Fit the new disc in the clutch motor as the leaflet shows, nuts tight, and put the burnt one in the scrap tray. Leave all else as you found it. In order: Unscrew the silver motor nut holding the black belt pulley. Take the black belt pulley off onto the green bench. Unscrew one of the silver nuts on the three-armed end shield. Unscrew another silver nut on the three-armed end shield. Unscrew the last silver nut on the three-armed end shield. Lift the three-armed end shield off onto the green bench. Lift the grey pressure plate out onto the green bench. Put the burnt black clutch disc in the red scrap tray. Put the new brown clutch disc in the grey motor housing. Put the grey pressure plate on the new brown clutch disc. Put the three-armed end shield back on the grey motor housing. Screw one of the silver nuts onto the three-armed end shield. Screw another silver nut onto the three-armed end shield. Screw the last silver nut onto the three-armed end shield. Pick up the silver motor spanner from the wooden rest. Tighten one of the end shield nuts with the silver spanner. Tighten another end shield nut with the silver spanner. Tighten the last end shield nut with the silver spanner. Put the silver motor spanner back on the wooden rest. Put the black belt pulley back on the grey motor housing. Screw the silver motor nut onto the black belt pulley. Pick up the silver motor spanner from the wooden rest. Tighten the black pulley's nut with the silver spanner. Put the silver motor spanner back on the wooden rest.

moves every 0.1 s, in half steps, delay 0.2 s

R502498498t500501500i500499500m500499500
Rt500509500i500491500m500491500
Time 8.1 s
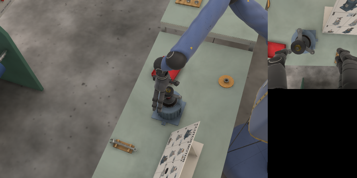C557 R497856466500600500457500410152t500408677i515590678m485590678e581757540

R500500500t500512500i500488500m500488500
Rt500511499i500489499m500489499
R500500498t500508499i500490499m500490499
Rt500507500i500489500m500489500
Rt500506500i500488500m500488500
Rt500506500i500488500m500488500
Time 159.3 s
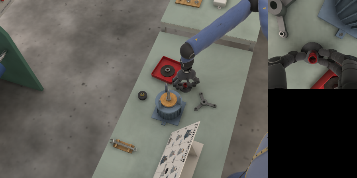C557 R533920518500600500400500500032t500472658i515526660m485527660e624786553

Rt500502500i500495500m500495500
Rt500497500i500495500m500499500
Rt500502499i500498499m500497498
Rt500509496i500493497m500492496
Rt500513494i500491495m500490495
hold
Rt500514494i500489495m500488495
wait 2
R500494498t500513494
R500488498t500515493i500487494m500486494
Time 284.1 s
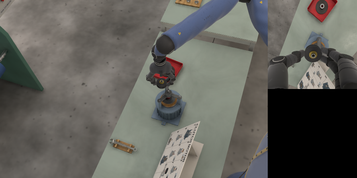C557 R497853484499600500600501502048t500465676i515535678m485536678e596738522

R510500490
R503498494
hold
hold
R501498496
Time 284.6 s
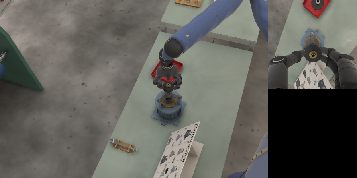C557 R504854479500600500600500502048t500465676i515535678m485536678e599737523

R501502496
R501508496
R499510496
R499508496
R501504496
hold
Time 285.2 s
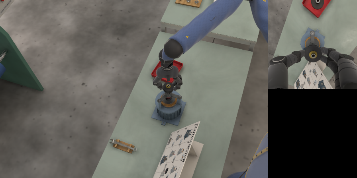C557 R504856478500600500600500502048t500465676i515535678m485536678e598738523

R500498498
R500498498
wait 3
R501496496
hold
hold
R501500496
R501502496
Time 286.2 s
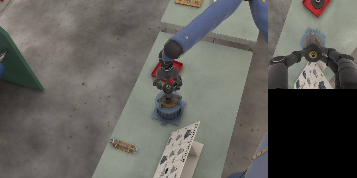C557 R504857478500600500600500502048t500465676i515535678m485536678e598738523

R501508496
R501512496
R500514498
R500516498
R503516496t500514497i500488497m500487497
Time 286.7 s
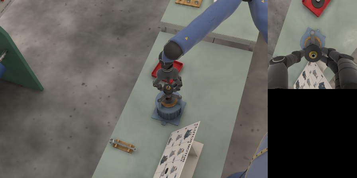C557 R504859478500600500600500502048t500465676i515535678m485536678e597740524

R503516496
R501516496
R501514496
R501510496
R501504496
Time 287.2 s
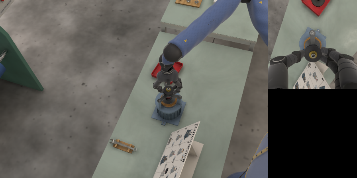C557 R504864478500600500600500502048t500465676i515535678m485536678e596743525

R501500496
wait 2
R501502496t500507499i500494499m500494499
Rt500499500i500499500m500499500
Rt500498500i500501500m500501500
Rt500497500i500503500m500503500
Rt500497500i500504500m500504500
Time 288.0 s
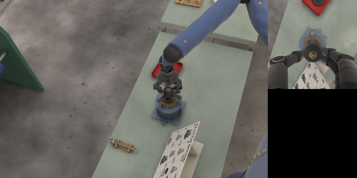C557 R504866478500600500600500502050t500463677i515536678m485537678e595744525

Rt500492500i500507500m500507500
Rt500493500
Rm500503500
hold
hold
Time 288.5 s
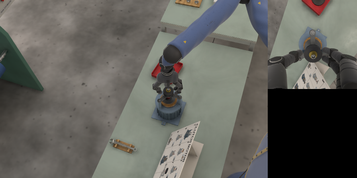C557 R504866478500600500600500502065t500455677i515543678m485544678e595744525

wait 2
R500486498
R502474498e507486495
R509466497
R517466497
R523478498
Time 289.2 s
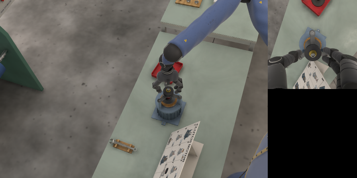C557 R504863479500600500600500502066t500455677i515543678m485544678e596742525

R524492500
R514498499
R505498497
hold
hold
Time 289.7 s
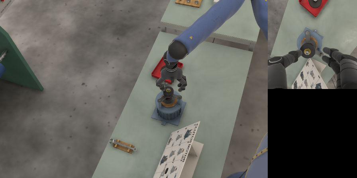C557 R509860479500600500600500502066t500455677i515544678m485544678e601740526

R510498477
R523498461
R534500469
R539502489
R527502507e522502512
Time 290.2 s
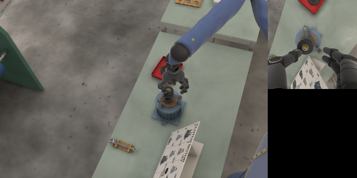C557 R512860474500600500600500502066t500455677i515543678m485544678e601740526

R505500515
R490498512t500501500
R481500513
R485500518
R492500521
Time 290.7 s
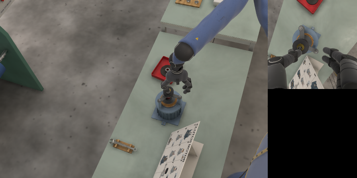C557 R515860475500600499600500503067t500454677i515544678m485544678e605740528

R502500521t500503500
R509500518t500505499
R516500513t500507499
R521498508
R519498509t500509499
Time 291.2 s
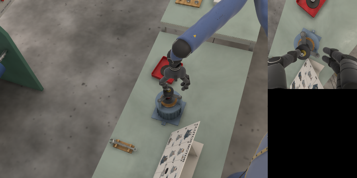C557 R513860481500600499600500502071t500450677i515544678m485544678e606740529

R508500512t500509499
R484496507t500507500
R465492494t500500501
R471494456t500496501e461494477
R493498426e466492476
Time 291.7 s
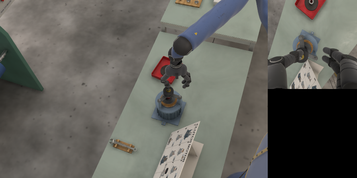C557 R514860484500600499600500502061t500460676i515544678m485544678e608741530

R522500443t500497500e493498495
R540502479
R529500507
R505500517
R487498514
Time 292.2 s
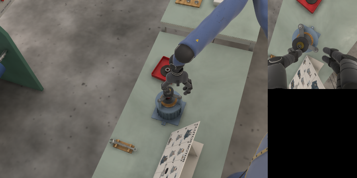C557 R516860474500600500600500502066t500455677i515544678m485544678e604739527

R481498515
R483500517
R490500521t500501500
R500500520
R509500518t500504500
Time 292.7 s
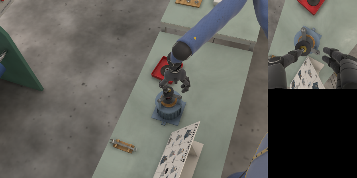C557 R513860477500600499600500503069t500452677i515544678m485544678e604740528

R516498513t500506500
R521498508
R519500509t500508499
R510500514t500509499
R484496507t500507499e489498494
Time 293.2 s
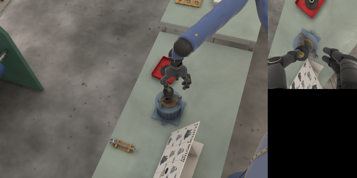C557 R515860482499600500600501502070t500451677i515544678m485544678e608741530

R465494494t500503500
R471494456t500498500
R495496426t500496500
R522500443
R538502478
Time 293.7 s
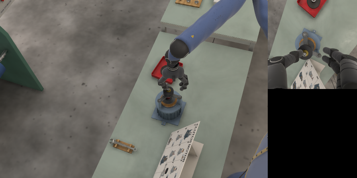C557 R511860478500600500600500502064t500457676i515544678m485544678e604740527

R529502507
R505500517e511502506
R488500512
R480500511t500498501
R481500517
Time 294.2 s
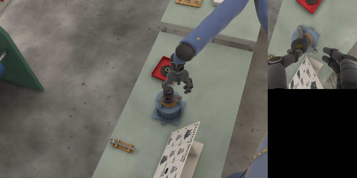C557 R516860475500600499600500503064t500457675i515544678m485544678e605740528

R488502524t500494502
R500504524t500496501
R511502520t500500501
R518498511
R521496506t500504500
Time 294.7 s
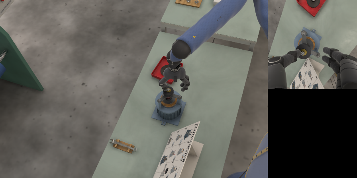C557 R513861480500600499600500503071t500450677i515544678m485544678e605741528

R517498509t500507499
R508498514t500509499
R484496507t500508499
R464492498t500503499
R461494477t500499500e461496479
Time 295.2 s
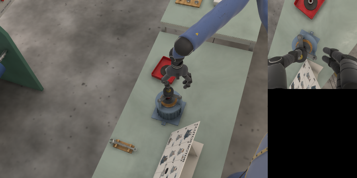C557 R516860484500600500600500502066t500455677i515544678m485544678e609741530

R474496461e465494480
R489496470
R498496487
hold
hold
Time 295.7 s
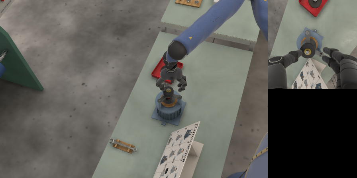C557 R509860479500600500600500502066t500455677i515544678m485544678e601740526

hold
hold
R501498494
R501498494
hold
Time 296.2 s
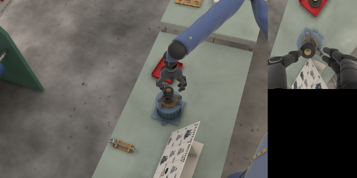C557 R509860479500600500600500502066t500455677i515544678m485544678e601740526

R498498498
hold
hold
R512498478
R523498459
R534500467
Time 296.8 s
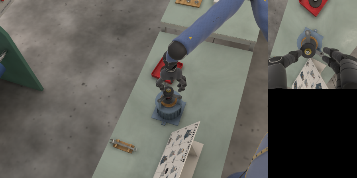C557 R508860479500600500600500502066t500455677i515544678m485544678e601740526

R541502489
R527502507
R505500515
R488498512
R481498513
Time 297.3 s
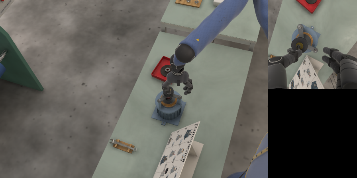C557 R516861474500600500600500502066t500455677i515544678m485544678e605740528

R483500515
R490500521e498500500
R500500520
R509498518t500504500
R516498513
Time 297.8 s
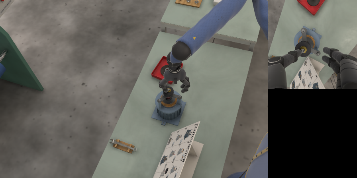C557 R512861478500600499600500503069t500452677i515544678m485544678e604741528

R521498510t500507499
R518500511
R508500512t500509499
R485496505
R465492492t500501500
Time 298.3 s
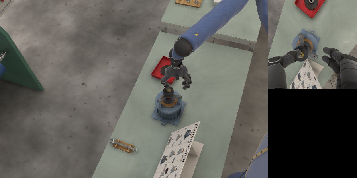C557 R516861483499600500600501502068t500453676i515544678m485544678e609741530

R471494456t500498500
R495498428t500497500e467494478
R522500443
R538500478
R529500507
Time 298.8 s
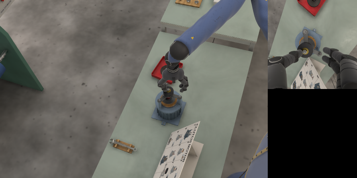C557 R511860476500600500600500502065t500456676i515544678m485544678e602740526

R505500517
R488500512
R479500513t500499501
R483500515
R490500521
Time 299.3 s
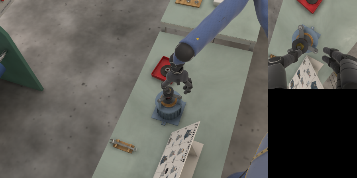C557 R515861475500600499600500503066t500455676i515544678m485544678e605741528

R500500520
R509498518t500503500
R516498513t500504500
R521498508t500506499
R519500509t500508499e513498506
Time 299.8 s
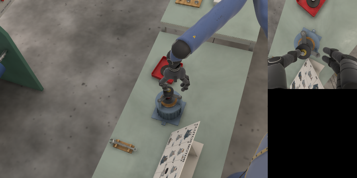C557 R513861480500600499600500503071t500450677i515544678m485544678e605741529

R510500514t500509499
R484496507t500508499
R465492492t500502500
R471494456t500498500
R495498426
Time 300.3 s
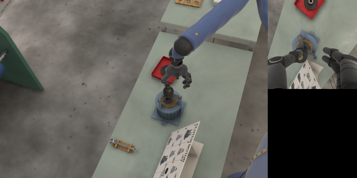C557 R515861484500600500600500502063t500458676i515544678m485544678e608741530

R522500443t500497500
R538500480
R529500509
R505500517e511502506
R488500512
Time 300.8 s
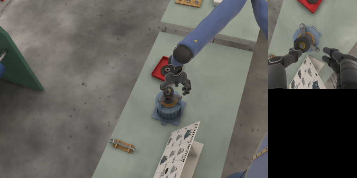C557 R515861473500600500600500502066t500455676i515544678m485544678e604740527

R482500511
R483500515
R490500521t500500501
R500500520
R509500518
